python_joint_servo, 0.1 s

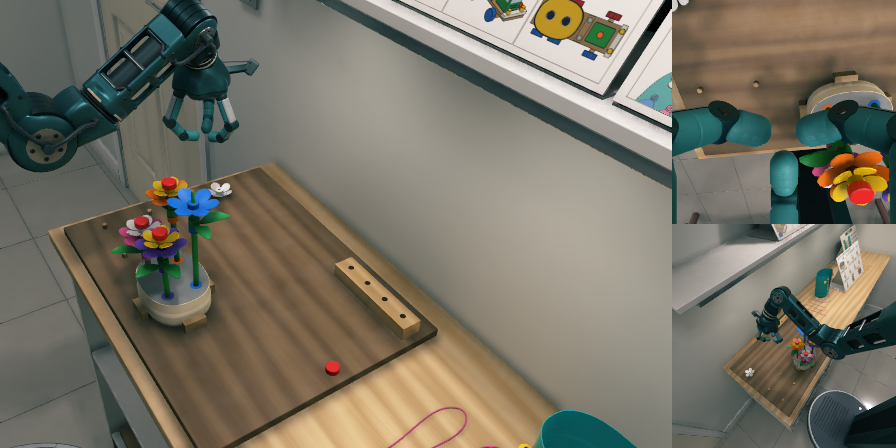R joints -1 24 100 31 -98 138, 526 60 1064, -1 -1 -100, -58 -82 1, 19, tips 0 -18 136, 15 9 137, -16 9 137. Torso joints 840. Base. Camera 119 -850 1634, 49 62 -61, 82 -58 7
arm.servo_j([-0.011, 0.419, 1.751, 0.545, -1.703, 2.401])
arm.gripper.move(0.019)
arm.move_thumb(0.000, -0.018, 0.136)
arm.move_index(0.015, 0.009, 0.137)
arm.move_middle(-0.016, 0.009, 0.137)
torso.move(0.840)
base.move(0.000, 0.000, 0.000)

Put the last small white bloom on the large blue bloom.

arm.servo_j([-0.108, 0.479, 1.590, 0.497, -1.565, 2.424])
arm.move_thumb(0.000, -0.019, 0.136)
arm.move_index(0.015, 0.009, 0.136)
arm.move_middle(-0.016, 0.009, 0.136)
